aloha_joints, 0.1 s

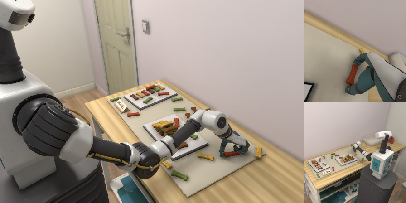R joints 42 5 62 -13 -68 29, 652 -330 23, 0 -1 -100, 87 -50 0, 78, tips 15 0 125, 24 93 125, 7 93 125, -10 40 66, -21 39 60. Torso joints 320. Base. Camera -81 -680 734, 56 66 -51, 74 -67 -5
[0.738, 0.096, 1.080, -0.232, -1.190, 0.503, 0.81, 0.015, 0.000, 0.125, 0.024, 0.093, 0.125, 0.007, 0.093, 0.125, -0.010, 0.040, 0.066, -0.021, 0.039, 0.060, 0.320, 0.000, 0.000, 0.000]

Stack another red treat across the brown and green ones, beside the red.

[0.739, 0.095, 1.065, -0.233, -1.178, 0.506, 0.81, 0.015, 0.000, 0.125, 0.024, 0.093, 0.125, 0.007, 0.094, 0.125, -0.010, 0.041, 0.065, -0.021, 0.039, 0.060, 0.320, 0.000, 0.000, 0.000]
